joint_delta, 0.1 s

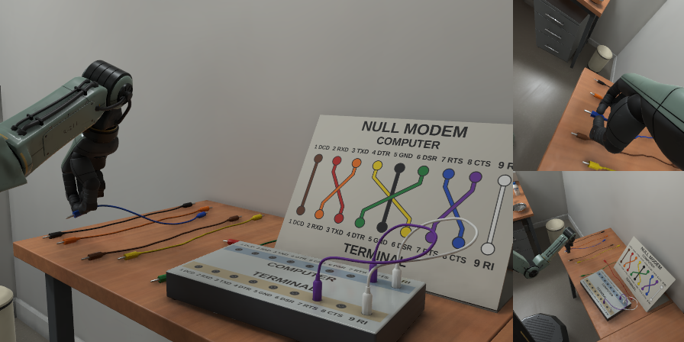R joints 38 17 99 26 -103 -56, 518 -233 80, -15 -5 -99, 88 45 -16, 0, tips 22 44 128, 25 67 130, 8 54 76, -13 51 67. Torso joints 695. Base. Camera -465 -399 326, 97 -17 -17, -17 -99 0

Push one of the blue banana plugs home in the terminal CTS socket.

R490457614438476532500t502515491i503483490m500500501r500500500 B500500500
